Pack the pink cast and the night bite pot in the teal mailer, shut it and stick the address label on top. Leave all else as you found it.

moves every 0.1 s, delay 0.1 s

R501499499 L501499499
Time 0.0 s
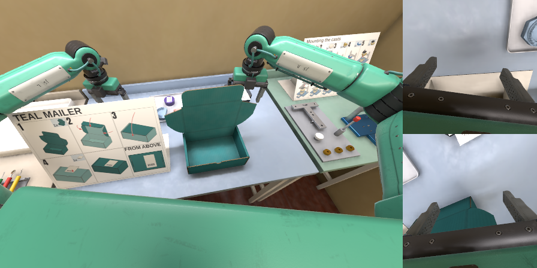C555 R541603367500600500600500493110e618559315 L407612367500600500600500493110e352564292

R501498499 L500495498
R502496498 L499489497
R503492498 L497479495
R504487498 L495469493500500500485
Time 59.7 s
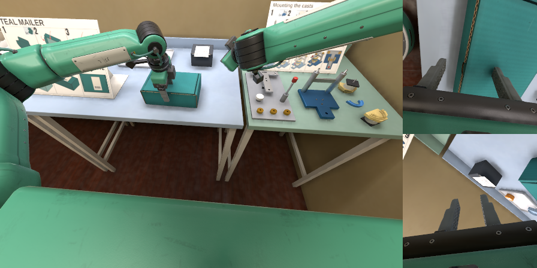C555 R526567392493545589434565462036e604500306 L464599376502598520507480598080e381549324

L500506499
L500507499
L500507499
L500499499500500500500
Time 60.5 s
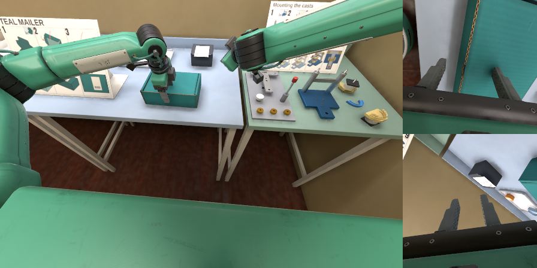C555 R526567392493545589434565462036e604500306 L464600376502598520507480598080e380550324

hold
R500499500 L501498498499500501500
R498499503500499498500 L501493498
R495500508499496495500 L500485498
R490501515498490488500e490502507 L500473497
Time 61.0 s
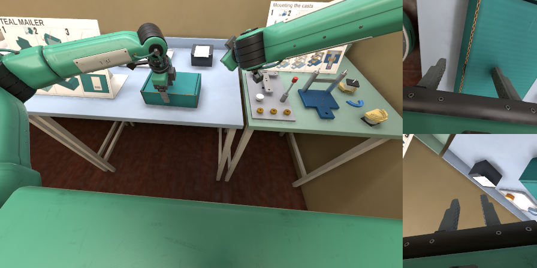C555 R525567393493546589436566461036e603499307 L464599376501598519507481598080e381549325

R486501521498484481500e488505510 L500465495500501500483
R481502529498480476500e483509514 L501469491499504501500
R478503538498478475500e477512518 L500479488499507502460
R474503543499479476500e473517522 L500489487499509502468
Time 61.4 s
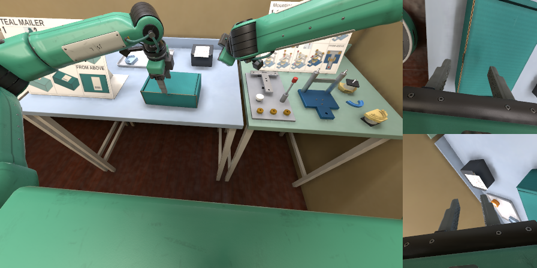C555 R518569405486551585469579447036e596502312 L464586373501598518511482598053e381543324

R473503545500480479500e466516522 L500494488499509502460
R476503540500484483500e469520520 L499498488499509502469
R481501533501488487500e474521517 L499499488500510502500
R487500522501492492500e481515512 L500499488500511501500
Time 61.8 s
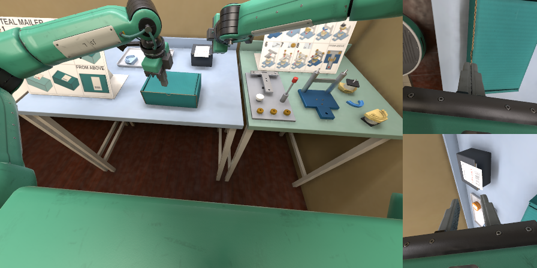C555 R508570423480557580507582443036e584509320 L464584368501599517525483595000e379543323

R492499512500495496500 L501498488501511501500
R497499504 L501499492501507501500
R500499500
hold
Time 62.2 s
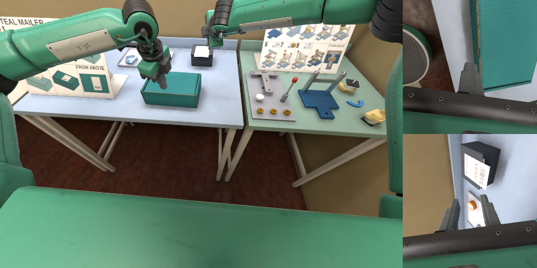C555 R504571428478558578515581444036e580511322 L464585365501598518537483591000e378543322

L501499499
hold
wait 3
R502499499
hold
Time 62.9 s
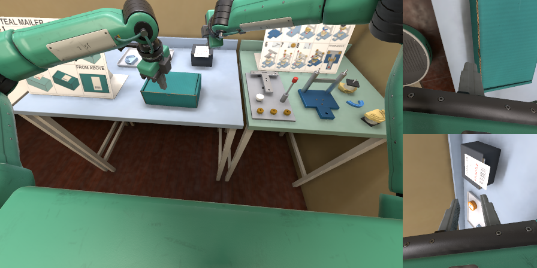C555 R504571428478558579515582444036e580511321 L464585365501598518537483591000e378543322

hold
hold
R500505501501501501500
R498512505502502502500
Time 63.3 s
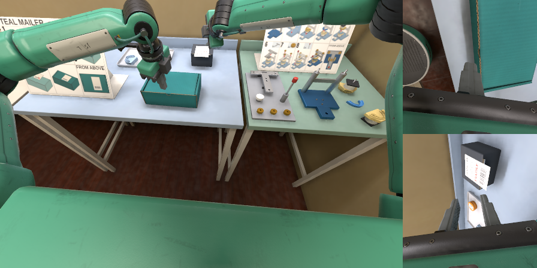C555 R505572429478557579514582444036e580512322 L464585365501598518537483591000e378543322

R496526511503505505500
R494537516505508508500
R494543521507510507500
R495541524507510505500
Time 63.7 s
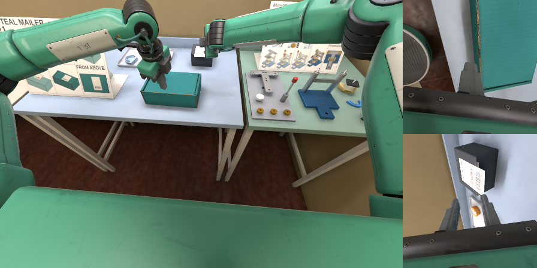C555 R502586436482551584501586449036e575525328 L464585365501598518537483591000e378543322

R496530525505507503500
R497519525
R498511522e474522505
R498507518e477518503
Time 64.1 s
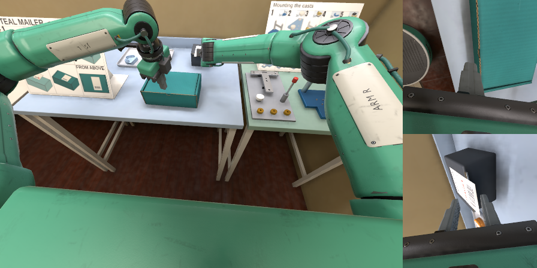C555 R500597448486547587496588452036e565539331 L464584365501598518537483591000e378542322

R499497512e484509501
R501488506
R502483503
R502486501500500500493
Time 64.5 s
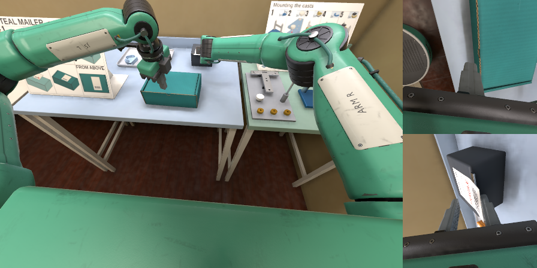C555 R500594451486546587496588453036e562539331 L464585365501598518537483591000e378543322

hold
R501499498501500500489
R501503496
R501504495500500500491
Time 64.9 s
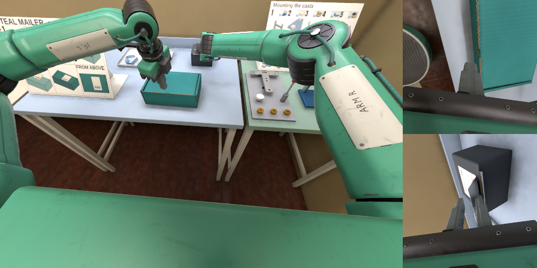C555 R500593451486546588496588453011e562539331 L464585365501598518537483591000e378543322

R501504495
R501505495500500500496
R501504496
R501503498
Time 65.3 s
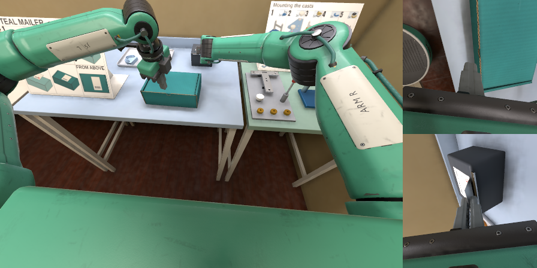C555 R500595449486546588497588453003e563539331 L464585365501598518537483591000e378543322

R501502498500500501497
hold
hold
hold
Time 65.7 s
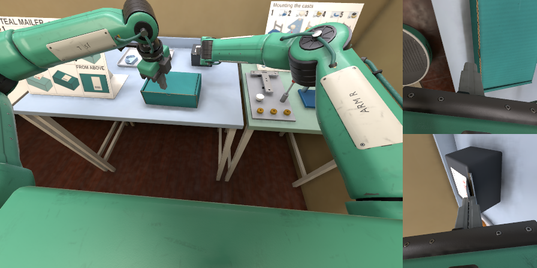C555 R500596449486547587496588453000e563539331 L464585365501598518537483591000e378543322

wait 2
R501493500 L501498502500499500500
R501484500 L502496505500498499500
R501470500 L502492509499496498500
R501459498 L501488513499495496500
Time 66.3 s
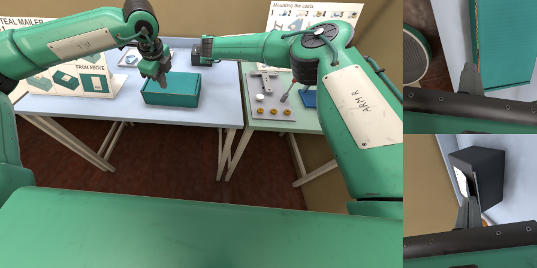C555 R500590449486546587496588453000e564536331 L464583367502598517534483593000e379542322

R501450497 L500483518499492493500
R501449496e497474495 L499479521498490491500
R501448491500501499500 L499475525497488488500
R500451481500502499500 L498472527496487485500
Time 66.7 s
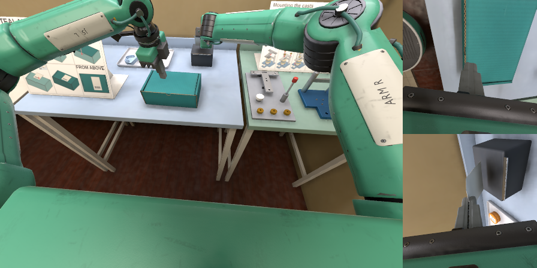C555 R500569448487546588496588453000e565523328 L464575377513598515518483597000e379542322

R500462464498503498500 L497470529494485484500
R499476449496505497500 L497471528493484484500
R497491441495506496500 L499473529492481485500
R495504438496505496500e505472485 L499475529491479488500
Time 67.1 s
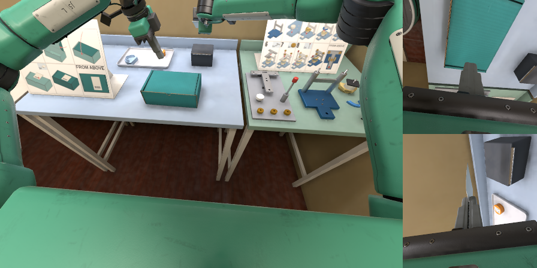C555 R499557432493550587497587450000e571508321 L462564388531594511495490599000e380541323

R492514439498505496500 L502481528491478495500
R489519442501504497500 L507488525493478503500
R481521445506501498500 L514495524495479511500e539477518
R473520448511498499500 L520501523497480517500
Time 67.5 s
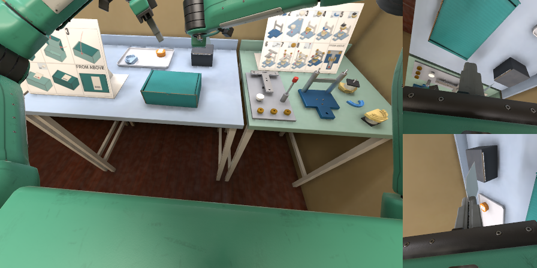C555 R495563407500550587498587450000e570499317 L463557400532594510463503593000e392535329

R463513455516496501500 L522507519499483518500
R455508462520494503500 L521512516501486517500
R458510472518494503500e461515508 L515515510501490512500
R468515482514496502500 L509515505501493507500
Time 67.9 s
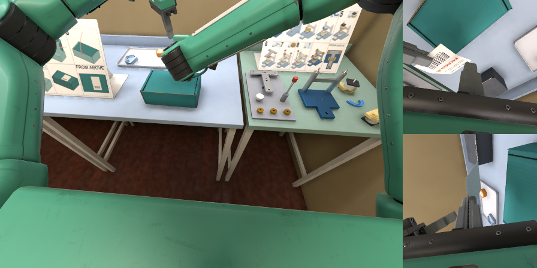C555 R478569389493527596499596472000e556502318 L472561409505599512442493581000e409529335

R483516490508498501500 L504512501501495503500
R494514496504499500500 L503508500
R501507499
R501502499
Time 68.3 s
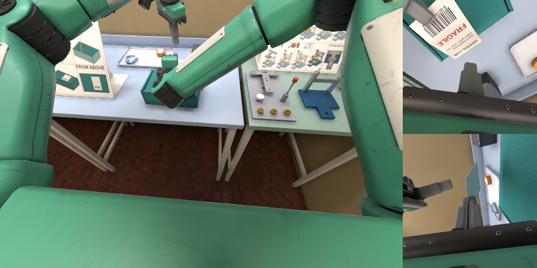C555 R472576386490517598498598483000e550508320 L474567410501599513438491578000e411531336

hold
hold
hold
hold
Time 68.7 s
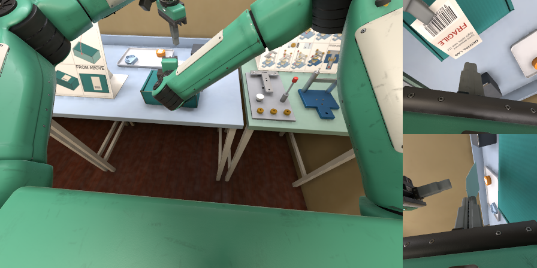C555 R472576386490517598498598483000e550508321 L473566410501599513438491578000e411531336

hold
L501499498
R501499499
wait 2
R501504499
